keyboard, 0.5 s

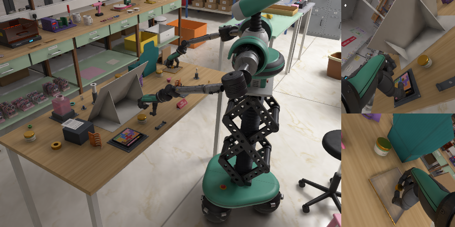R 8 998 2238, 1 100 0, -100 1 -1, 8, tips 18 30 106, 18 61 108, 7 43 72, -10 40 64, -21 39 58. L -137 871 1400, -34 94 -2, 81 28 -51, 32, tips 16 -15 108, 15 -80 109, 6 -44 74, -10 -40 66, -22 -39 59. Base. Camera 1004, 0 53 85, 100 0 0

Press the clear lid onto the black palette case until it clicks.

R> d4 r61 s23 q2 j1 x8 thumb 1 3 -1 index 0 -3 -1 middle 0 0 -5 ring 0 0 -5 little 0 1 -3 L> f1 w1
